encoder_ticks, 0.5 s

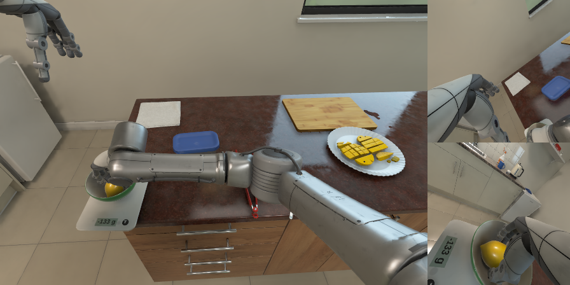R joints 66 2 -70 83 46 -60 28, 562 280 61, 0 0 -100, 42 91 0, 57, tips 12 13 134, 25 85 136, 6 87 136, -11 83 132. L joints 71 73 -35 122 76 -97 60, 608 292 424, 0 0 -100, -100 0 0, 104, tips 9 10 133, 25 -112 135, 6 -113 135, -11 -113 131. Torso joints 770. Camera 139 -2 614, 73 -4 -68, -6 -100 0
2803,2075,1247,2989,2573,1370,2361,57,12,13,134,25,85,136,6,87,136,-11,83,132,2861,2881,1653,3432,2917,948,2731,104,9,10,133,25,-112,135,6,-113,135,-11,-113,131,770

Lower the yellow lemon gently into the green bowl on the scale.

2823,2082,1265,3011,2588,1344,2368,67,12,8,134,25,94,136,6,94,136,-11,94,132,2861,2881,1653,3432,2917,948,2731,104,9,10,133,25,-112,135,6,-113,135,-11,-113,131,770
